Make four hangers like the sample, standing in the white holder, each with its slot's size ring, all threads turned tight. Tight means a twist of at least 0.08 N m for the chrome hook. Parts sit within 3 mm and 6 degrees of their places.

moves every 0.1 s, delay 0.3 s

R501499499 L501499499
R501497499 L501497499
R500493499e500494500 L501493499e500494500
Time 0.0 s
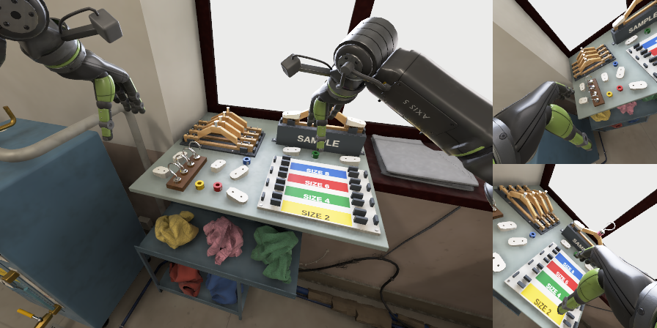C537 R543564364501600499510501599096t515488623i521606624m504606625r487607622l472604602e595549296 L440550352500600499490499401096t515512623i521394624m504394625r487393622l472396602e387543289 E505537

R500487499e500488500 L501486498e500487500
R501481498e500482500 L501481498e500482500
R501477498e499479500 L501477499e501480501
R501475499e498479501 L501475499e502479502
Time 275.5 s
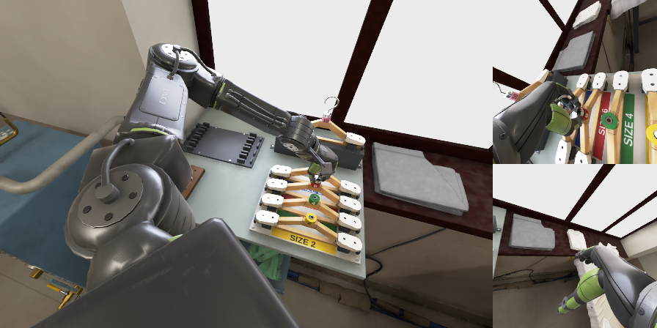C548 R630561287500600499581501558096t515488623i521606624m504606625r487607622l472604602e613546204 L555631352499600499403499474016t516469624i524437625m506439624r491460559l479460553e463549356 E554548

L500499499501523500500t501483494i498510496m500506497e504509501
L500499498501525500500r499498499l500499499
L500499498500526500500t501481493i498512496m500508497
L500499498500527500500t501478492i498514496m500510496
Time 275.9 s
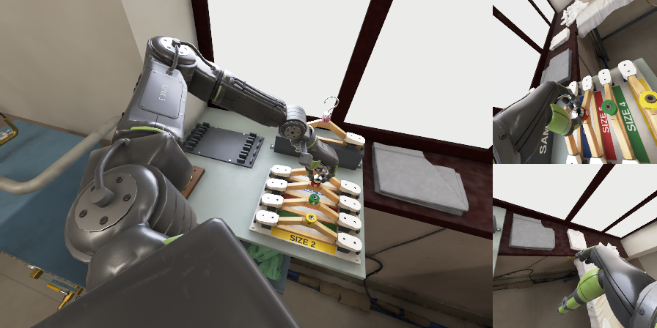C548 R630561287500600499581501558096t515488623i521606624m504606625r487607622l472604602e613545204 L555631353500600499400500508016t515469624i524437625m505439624r490459557l478459551e464549356 E554548

L500499498500533500500t502475490i498515495m500511495
L500499498500542500500i497515495
L500499498500548500500t502474489i497516494e541511500
L500499498500551500500t502475490
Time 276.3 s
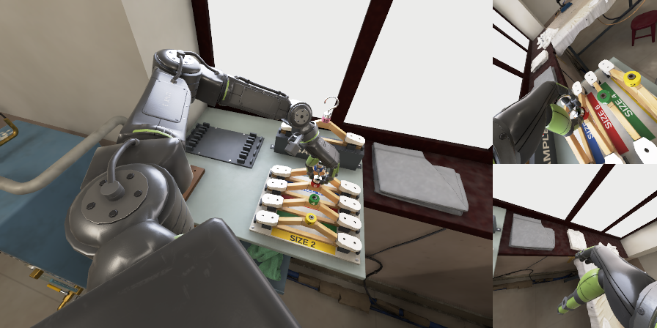C548 R630561287500600499581501558096t515488623i521606624m504606625r487607622l472604602e613546203 L555631353500600500412500547016t515468623i525436625m506439624r490457556l478458551e468555356 E554548

L500499497501552500500t502471488i497517494m499513495
L499499497501553500500t503468486i496519493m499514494e555503490
L499499498501554501500t504467485m499515493
L499499498501553501500t504468485m499514493
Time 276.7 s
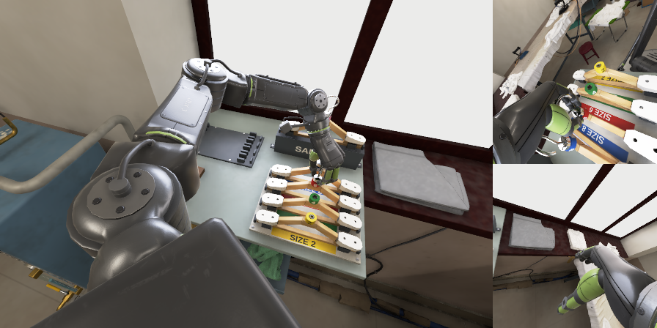C548 R630561287500600499581501558096t515488623i521606624m504606625r487607622l472604602e613545203 L556630352500600499465501594016t515468623i525437625m506439624r490457556l478458551e486559355 E554548

L499499498501548501500t504470486i497518493m500513494
L499499499501542501500t503471487m500512494e531498486
L498498499501535500500t503472488i496517493
L498498499501529500500t503473489i496517494m499511495
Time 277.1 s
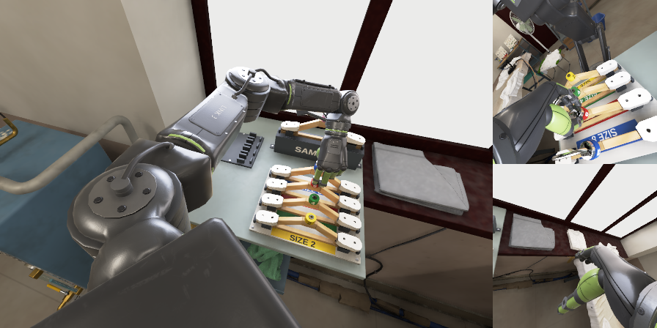C548 R630561287500600499581501558096t515488623i521606624m504606625r487607622l472604602e612545203 L555630352500600499542501591015t515468623i524437625m505439624r490457556l478458551e504560349 E554548

L498499499501526500500t502476491i497515495m500510496
L498499499500524500500t501473489i498517494m500511495
L498499500500523501500m500510496e509493494
L498499500501523501500t499473489m500509496
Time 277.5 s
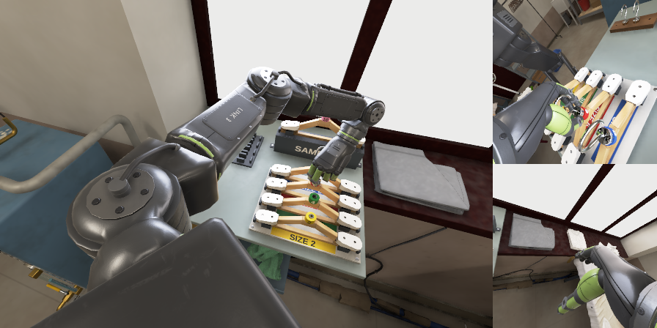C548 R630560287500600499581501558096t515488623i521606624m504606625r487607622l472604602e612545204 L555630352500600499581500559016t517468623i524436625m505440624r490457556l478458551e510558347 E554548

L498499500501518500500
L498499499500509500500t497474489i497516494m501508496
hold
Lt496474490m500507497
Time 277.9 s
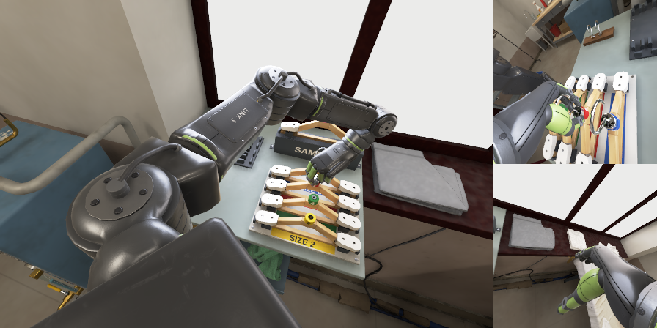C548 R629562287500600499581501558096t515488623i521606624m504606625r487607622l472604602e612546203 L555631352500600499596501528015t518469624i525437625m505441624r490457556l478458551e512556345 E554548

hold
Lt497487496i498508498m500503499
Lt501500500i501500500m501500500
L499499499t500502500i500498500m501498500
Lt499503500i500496500m500495500
Lt498509500i500490500m500487501r500501502l500501501
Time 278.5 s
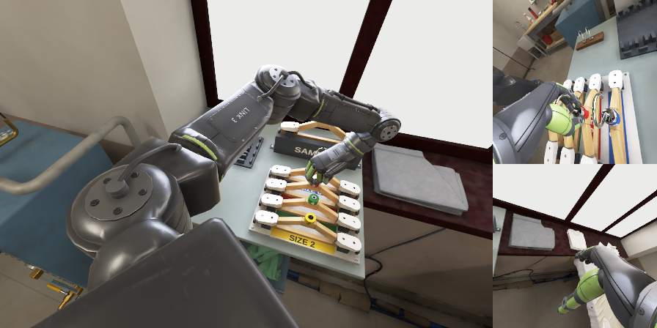C548 R630562287500600499581501558096t515488623i521606624m504606625r487607622l472604602e612546203 L555631352500600499597501523016t519470624i524436625m505441624r490457556l478458551e512556345 E554548

L499497499t496519500i500484500m500477500r501503503l501503503
L499488499t497514500i499488500m500483500r500502506l500501504
L499475499m500492500r500501504l500501503
L499466499t499501500r500500503l501500505
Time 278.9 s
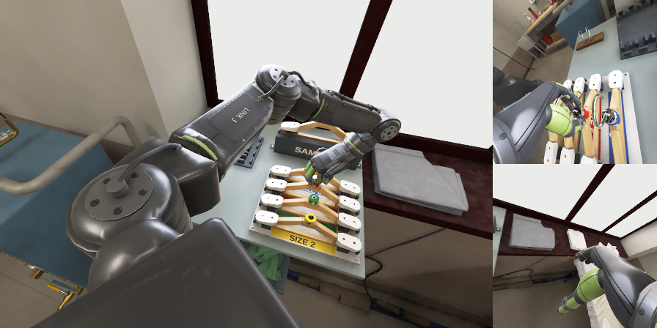C548 R630562287500600499581501558096t515488623i521606624m504606625r487607622l472604602e613546203 L555631352499600499597501523032t518477624i525428626m506431625r490458557l478459551e512556345 E554548

L499461499r500500502
L497467502r500500502l501500504
L491479508500499500500r500500502l500500502
L480491520500496500500r500500502e486493506
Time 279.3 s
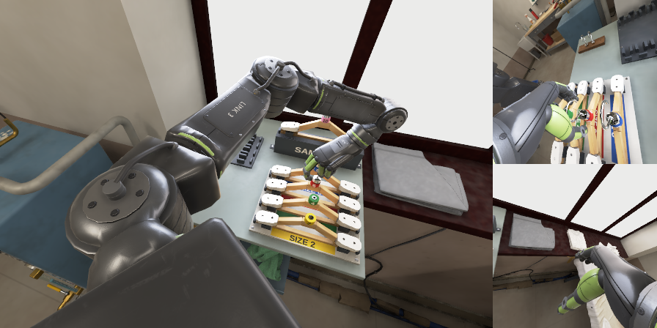C548 R630562287500600499581501558096t515488623i521606624m504606625r487607622l472604602e613546203 L555620352500600500597500523054t516488624i524419626m506419625r490460562l479461557e510550347 E554548

L468500533500493500500r500500502
L457505541500490500500
L450506542500487500500e462515514
L445508538500483500500e460518513
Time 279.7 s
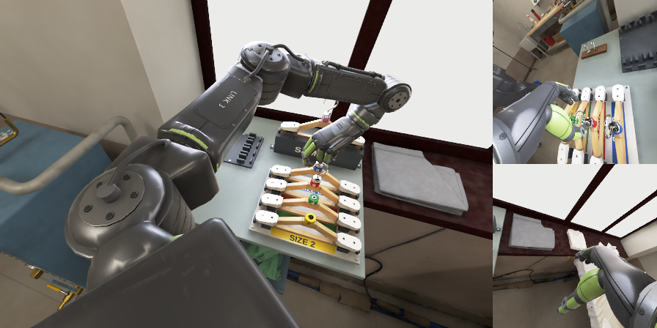C548 R630561287500600499581501558096t515488623i521606624m504606625r487607622l472604602e612545204 L549611359500600500596500527054t516488624i524419626m506419625r490460565l479461559e502546350 E554548

L442509534500479500500
L441510528500475500500
L438510522501471501500
L437510515501467501500
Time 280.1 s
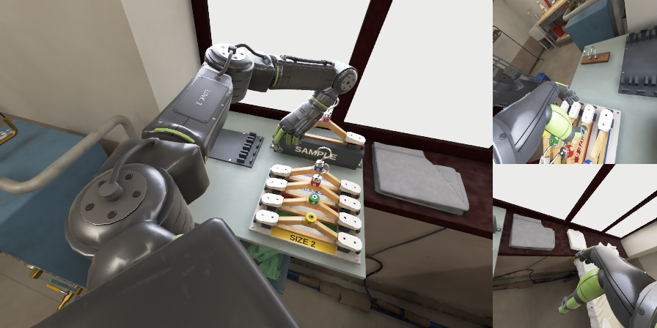C548 R630561287500600499581501558096t515488623i521606624m504606625r487607622l472604602e613545203 L528616376500600499588500548054t516488624i524419626m506419625r490460566l479461560e484552355 E554548

L435510508500464500500
L435510501500461499500
L434511495500457500500
L436511489500456500500
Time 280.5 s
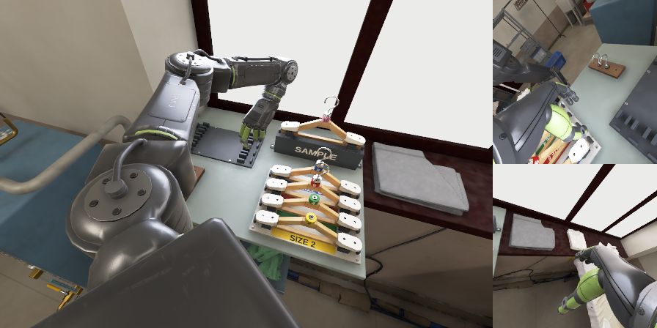C548 R630561287500600499581501558096t515488623i521606624m504606625r487607622l472604602e613545203 L500621386500600499556501583054t516488624i524419626m506419625r490460566l479461560e462555356 E554548

L438510483501455500500
L442509480500457500500
Re500500503 L450508480500462500500e452495468
L460508482500468500500
